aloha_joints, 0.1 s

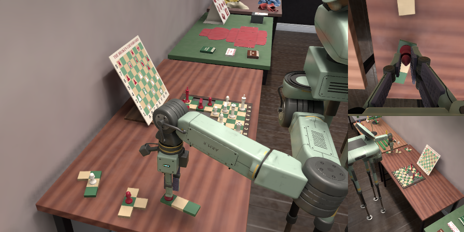R joints -94 93 79 116 82 98 -22, 577 255 96, 0 0 -100, -2 -100 0, 16. Torso joints 618. Base. Camera 432 868 731, 18 -83 -53, -98 -22 1
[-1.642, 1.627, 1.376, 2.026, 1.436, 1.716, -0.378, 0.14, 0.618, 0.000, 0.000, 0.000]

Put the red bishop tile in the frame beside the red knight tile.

[-1.640, 1.633, 1.368, 2.022, 1.426, 1.723, -0.379, 0.00, 0.618, 0.000, 0.000, 0.000]
